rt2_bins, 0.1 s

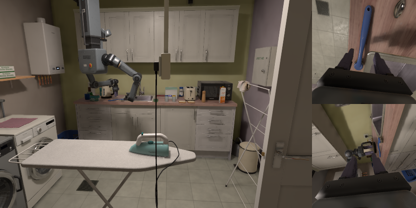R 413 -118 1051, 57 82 0, 0 0 -100, 45. L 519 205 1000, 0 0 -100, 87 49 0, 59. Base. Camera -1384 -1777 1497, 81 54 -23, 55 -83 0

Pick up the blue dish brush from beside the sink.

0 128 128 128 128 128 128 133 128 126 120 128 128 128 110 128 128 128
